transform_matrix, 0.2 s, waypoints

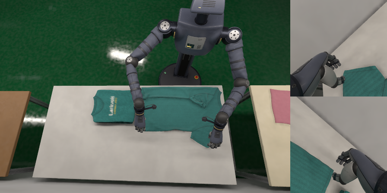R 725 -270 900, 5 1 -100, 98 21 5, 35, tips 15 22 124, 21 72 125, 4 72 125, -13 72 121, -27 74 109. L 745 210 899, 15 0 -99, -99 0 -15, 35, tips 15 -22 124, 21 -72 125, 4 -72 125, -12 -72 122, -28 -75 109. Base. Camera 909 -145 2107, -32 -12 -94, -19 98 -6
right matrix: -0.208 0.977 0.052 0.725 0.978 0.208 0.011 -0.270 -0.001 0.053 -0.999 0.900; gripper: 0.035; thumb: 0.015 0.022 0.124; index: 0.021 0.072 0.125; middle: 0.004 0.072 0.125; ring: -0.013 0.072 0.121; little: -0.027 0.074 0.109
left matrix: -0.003 -0.989 0.146 0.745 -1.000 0.003 0.000 0.210 0.000 -0.146 -0.989 0.899; gripper: 0.035; thumb: 0.015 -0.022 0.124; index: 0.021 -0.072 0.125; middle: 0.004 -0.072 0.125; ring: -0.012 -0.072 0.122; little: -0.028 -0.075 0.109
base: 0.000 0.000 0.000

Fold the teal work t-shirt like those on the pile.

right matrix: -0.208 0.977 0.052 0.725 0.978 0.208 0.011 -0.270 -0.001 0.053 -0.999 0.894; middle: 0.004 0.073 0.125; little: -0.028 0.075 0.109
left matrix: -0.003 -0.989 0.147 0.745 -1.000 0.003 0.000 0.210 0.000 -0.147 -0.989 0.894; thumb: 0.015 -0.021 0.124; little: -0.027 -0.074 0.109
